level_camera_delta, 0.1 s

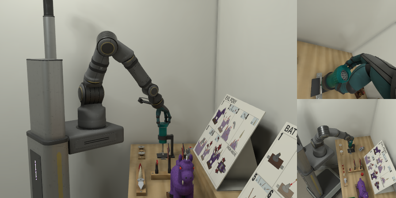R 73 366 1550, 0 100 0, 70 0 71, 45, tips 12 10 104, 21 67 105, 5 68 106. Base. Camera 540, 0 15 99, 100 0 0

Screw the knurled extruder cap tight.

R500500500500478500501t500498500i500500500m500501500 B500500500
